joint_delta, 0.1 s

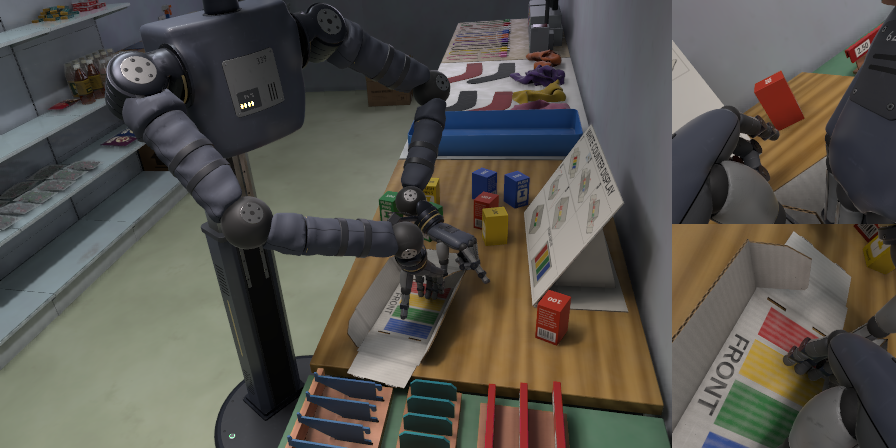R joints 47 -3 -86 56 73 -55 -54, 410 118 27, 3 -18 -98, -30 94 -18, 93, tips 15 -7 124, 21 101 125, 4 101 125, -13 102 122, -28 101 104. L joints 33 52 -93 100 -39 -53 130, 466 222 57, 40 -18 -90, -91 -16 -37, 72, tips 16 12 122, 16 -106 123, 6 -43 75, -10 -40 66, -21 -39 59. Torso joints 870. Base. Camera 1106 -624 825, -68 54 -49, 67 74 -12

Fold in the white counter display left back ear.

R498472485444489491502503t500500500i500500500m497513501r500500500l500500500 L443499581495496531463499t500499500i500500500m500500500r500500500l500500501 T499 B500500500
